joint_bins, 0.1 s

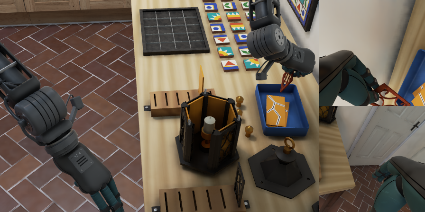R joints -45 15 0 119 13 -35 -4, 265 -260 1005, 1 0 -100, 99 17 1, 96, tips 15 -12 123, 21 106 124, 4 106 125, -13 107 122. L joints -10 45 -43 101 164 93 -102, 264 418 981, -37 49 -79, -79 -61 0, 0, tips 14 -38 124, 23 -51 126, 6 -52 125, -10 -43 55. Torso joints 701. Base. Camera 733 -499 1752, -55 47 -69, 65 76 0

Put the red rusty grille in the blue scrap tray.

128 128 128 128 128 128 128 255 128 128 128 128 128 128 128 128 128 128 128 128 127 119 136 121 126 131 125 0 128 128 128 128 128 128 128 128 128 128 128 128 128 128 128 128
